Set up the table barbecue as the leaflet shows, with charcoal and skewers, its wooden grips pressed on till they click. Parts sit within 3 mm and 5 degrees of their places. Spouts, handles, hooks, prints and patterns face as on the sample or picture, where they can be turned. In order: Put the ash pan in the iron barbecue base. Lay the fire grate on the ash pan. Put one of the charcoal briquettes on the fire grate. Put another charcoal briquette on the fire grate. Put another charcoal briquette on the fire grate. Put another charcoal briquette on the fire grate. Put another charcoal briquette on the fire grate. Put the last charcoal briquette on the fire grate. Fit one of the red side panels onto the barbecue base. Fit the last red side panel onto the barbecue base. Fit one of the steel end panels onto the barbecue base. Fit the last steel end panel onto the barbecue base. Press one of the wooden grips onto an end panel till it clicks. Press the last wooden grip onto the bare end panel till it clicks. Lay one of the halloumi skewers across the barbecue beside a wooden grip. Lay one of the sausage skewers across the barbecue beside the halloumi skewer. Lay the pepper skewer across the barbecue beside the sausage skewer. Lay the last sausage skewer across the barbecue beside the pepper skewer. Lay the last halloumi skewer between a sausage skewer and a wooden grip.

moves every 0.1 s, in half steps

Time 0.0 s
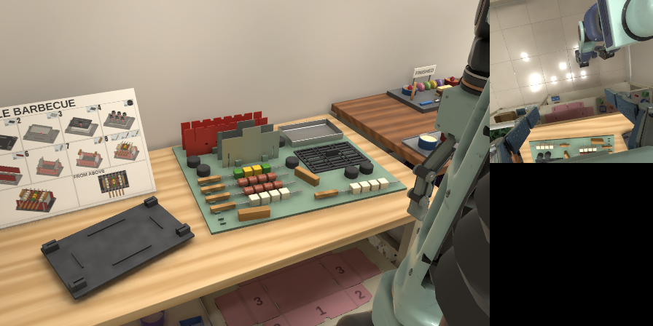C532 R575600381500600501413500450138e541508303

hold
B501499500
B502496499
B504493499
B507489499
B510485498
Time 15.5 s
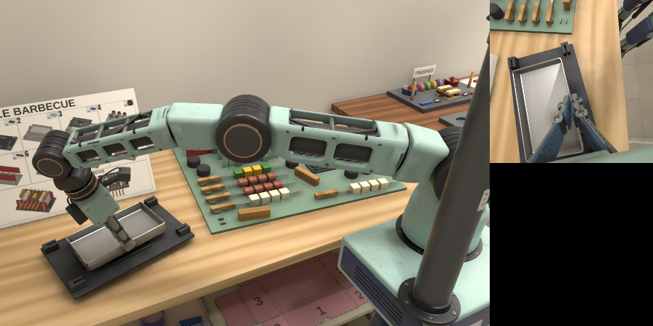C532 R431669434526594522565499424003e497583409

R499508498503500508500
R499508498502500506500
R501506497499500504510
R499502498499500503506
hold
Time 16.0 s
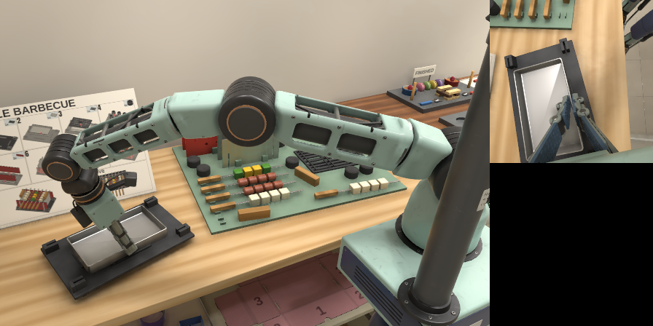C532 R431671433522595522565502424012e498577408

hold
hold
hold
R500486500
R501470502
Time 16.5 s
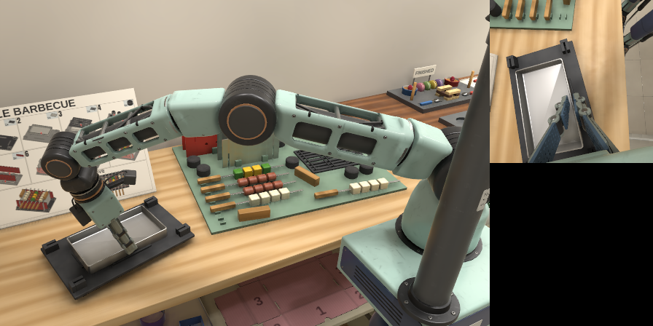C532 R431670433522595522565503424012e499576408

R508450506
R520438516498502501512
R545452539499504503500
R571478560497506503500e542408524
R583492569497506503500
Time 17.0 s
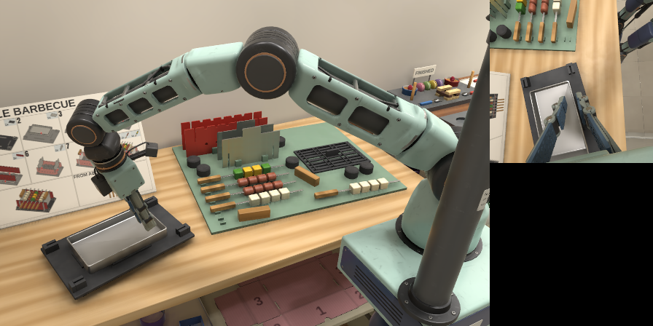C532 R443658443520596520563503422024e506558412

R582496567497506503500
R583502569497506503500
R584502571497506503500
R583502569497506503500
R580504568497506503500
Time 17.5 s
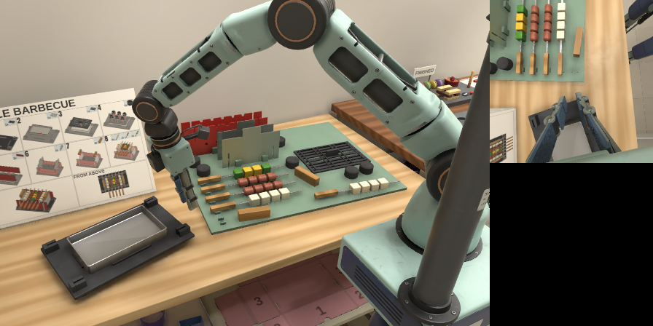C532 R466658463517597516558503419024e519541422

R580504568497506503500
R580504568497506503500
R581504569497506503500
R582504571497508503500
R581504569498508505500
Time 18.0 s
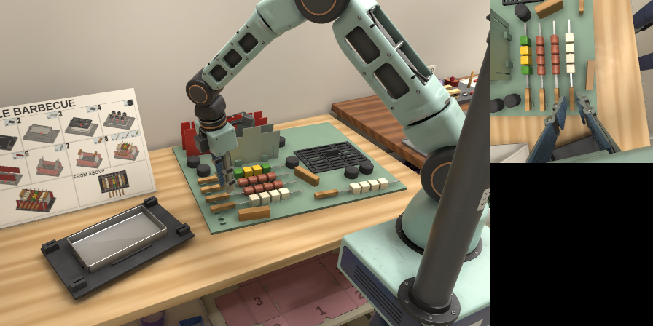C532 R488660482514598512553503415024e530534433

R580504566498506505500e539486533
R583502569497506503500e537490534
R583504569497506503500
R581504569497506503500
R578504568497506503500
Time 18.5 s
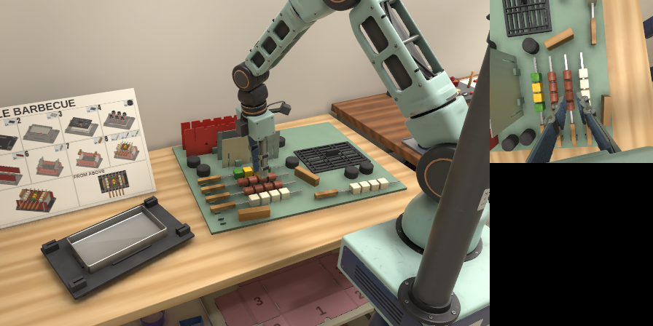C532 R509661499511599509548502413024e542532443

R578504568498506505500
R580504568498506505500
R584504571497506503500
R581504569497506503500
R578504568498506505500
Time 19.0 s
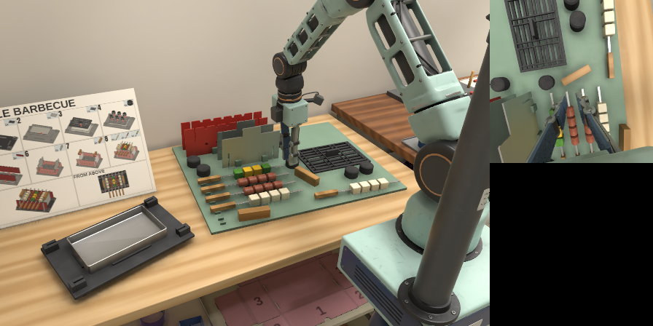C532 R533662520507600505543501410024e555534456

R580504568499506504500
R583506569499506504500
R582504571498506505500e541528541
R579504570497506503500e539532539
R578504568497506503500e545536539
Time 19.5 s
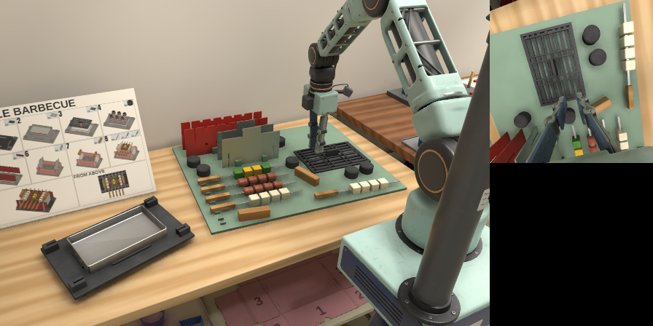C532 R556663540503600501537500407024e567541468

R577504564499506504500e545536538
R569504559499506504500
R548502541
R530502526500502500500
R512500511
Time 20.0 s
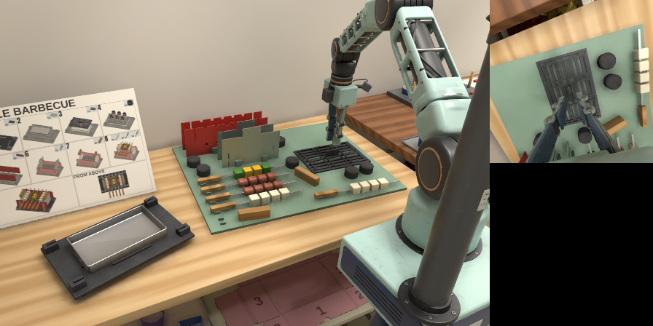C532 R570664551500600500534500406024e577550476

R503500503
hold
hold
R500510500
R500524500
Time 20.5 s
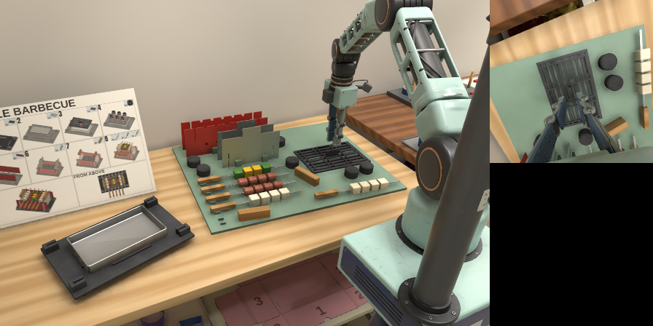C532 R570665552500600500534500406024e577550476

R500536500
R501540502
R501534502
R500526500
R500512500
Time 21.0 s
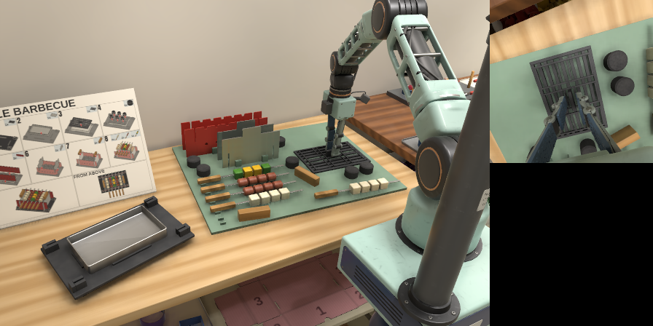C532 R570674552500600500534500406024e577555479

hold
R500500500
R500500500500500500476
hold
hold
hold
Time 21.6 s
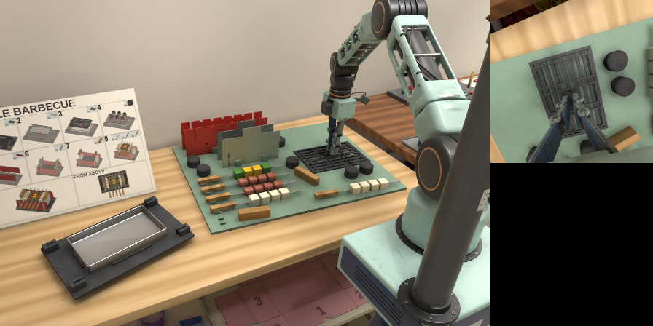C532 R570674552500600500534500406008e577555479

hold
hold
hold
hold
R500488500
R500472500
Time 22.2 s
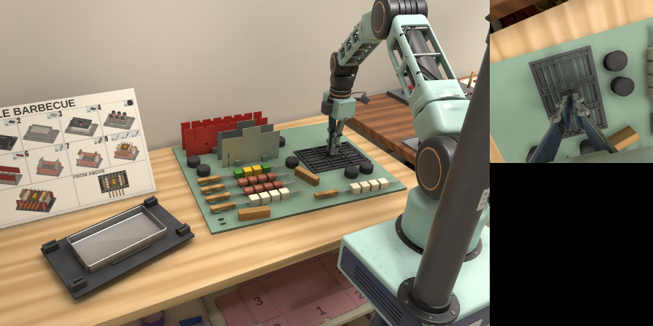C532 R570674552501600500534500406008e577555479

R499438503
R499410503
R498390501
R494390494
R472404480501498502500
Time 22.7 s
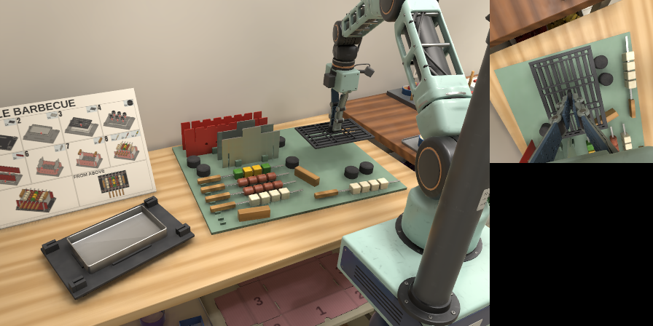C532 R569650551500600500534500406008e577544472

R445424462501496502500
R427450447500494500500
R421470443499494498500
R418486439498494501500
R418494439498494501500
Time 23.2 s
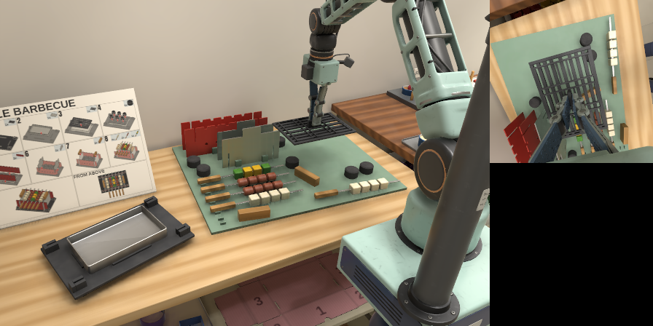C532 R548641536500600500539500408008e571533461

R415500438498494501500
R416502440500494500500e461486471
R416504440500494500500
R415506438500494500500
R418506439499494503500
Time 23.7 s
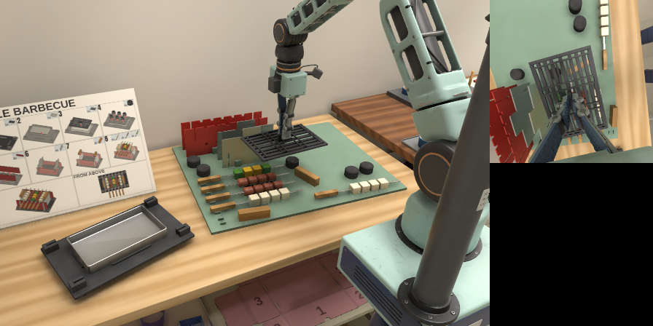C532 R527644521501600500544500410008e560529453

R420504439499494503500
R418504439500494500500
R416506440500494500500
R418506439498492501500
R418506439498492501500
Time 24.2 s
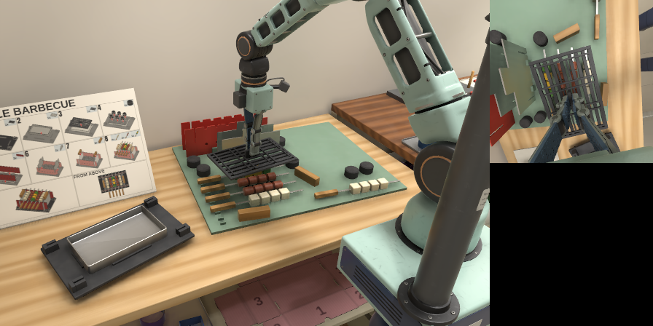C532 R501647502500600500550500413008e551529448

R419504441501494502500
R415504438501494502500
R415506438500494500500
R419506441500494500500
R416506440499494503500e452518476
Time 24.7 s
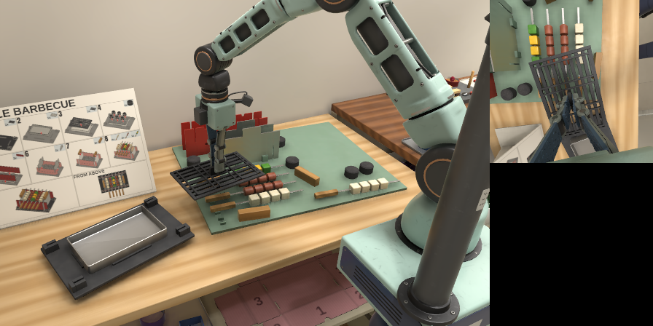C532 R478650486501600500554500416008e539533443

R417506438499494503500e452522476
R415506438501494502500e452526478
R418506439501494502500e453528480
R419504441501494502500e453530480
R419504441501494502500
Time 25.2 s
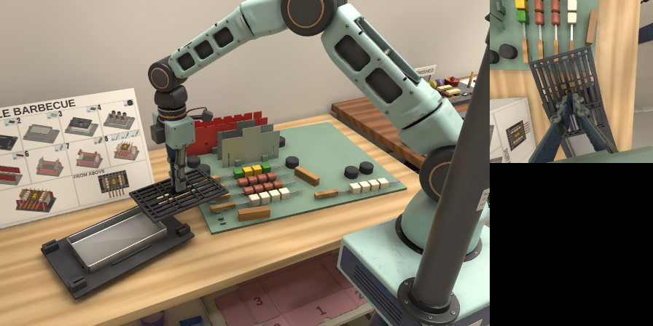C532 R455654469500600500559500419008e526541436

R418506439501494502500
R415506438501492502500
R418506439
R418508439499494503500
R422510444499494503500
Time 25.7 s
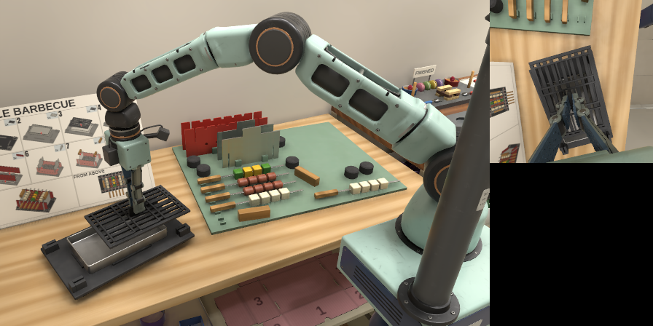C532 R434657454500600500563500422008e512555430

R431510452501494502500
R453508468
R475506483
R490500495
R497494499
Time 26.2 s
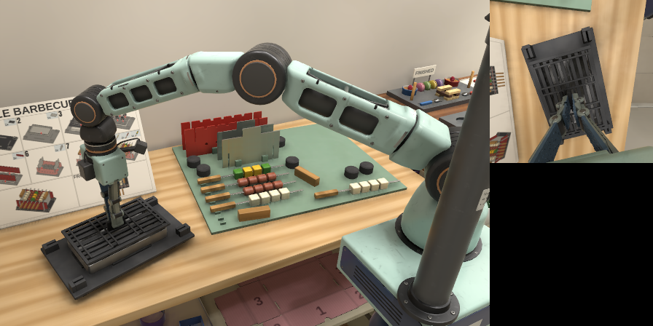C532 R422661446500600500565500424008e505567425

hold
hold
hold
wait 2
R500490500
hold
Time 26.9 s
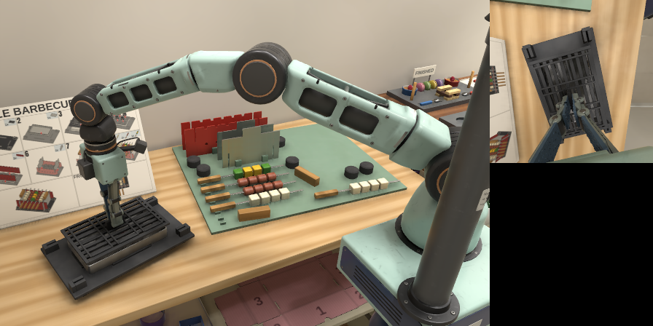C532 R422660446500600500565500424008e505567425

hold
hold
R503498501
R503502501499500498500
R503506501
R500508500
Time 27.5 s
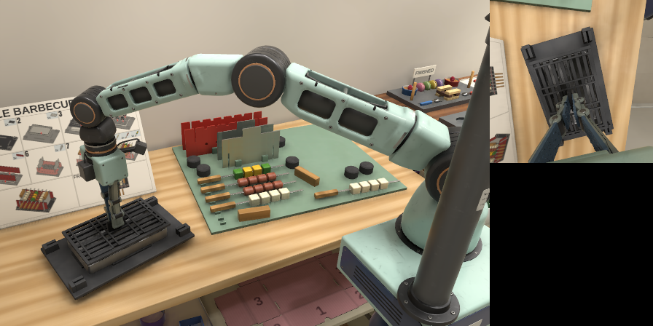C532 R423662446501600500565499424008e504569426

R502506499
R502508499502500499510
R500502500500500500509
R500498500500500500500
hold
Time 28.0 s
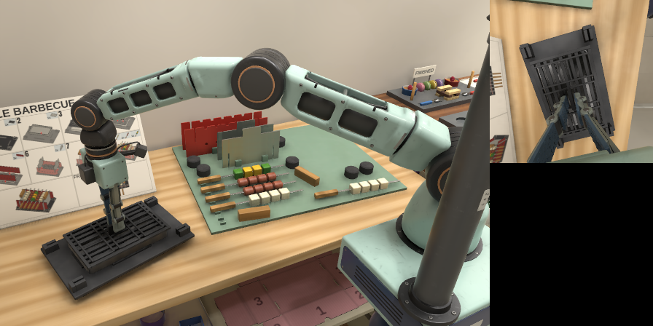C532 R423664446500600500565500424017e504570426

hold
hold
hold
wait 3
R501502497
hold
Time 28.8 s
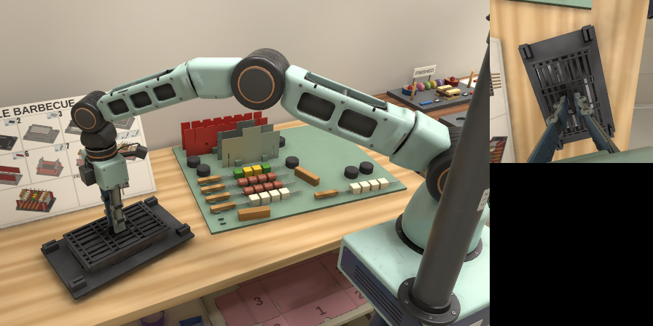C532 R423664446501600500565500424017e504570426

R500500500
hold
hold
R500488500
R504474501
R522466509
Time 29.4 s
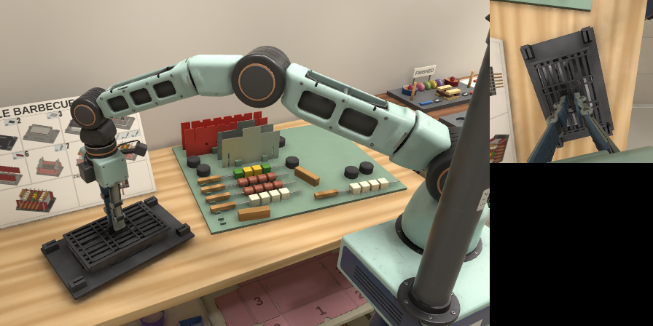C532 R423662446501600500565500424017e505568426

R545470520502500499540
R569480534501500497540
R586492542501500497540
R591498545501498497535
R594498546
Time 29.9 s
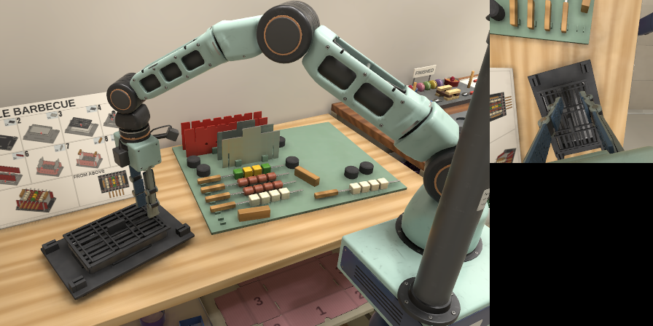C532 R442657455502600502566500425048e516549430

R594500546501500497500
R592502547502500495500
R591500545
R594500546
R594500546501500497500e541466509
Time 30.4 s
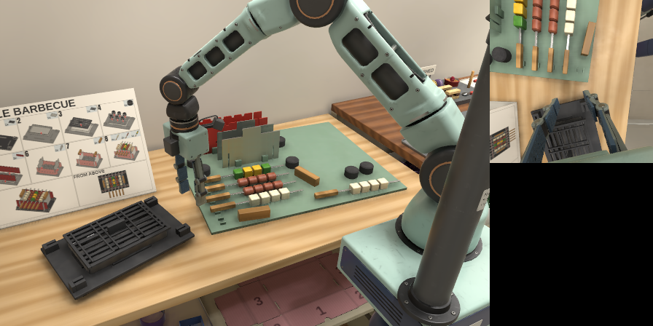C532 R468657468503600503566500425058e530536435

R592500547
R591500545502500495500
R597500547
R594502546501500497500
R591502545501500497500
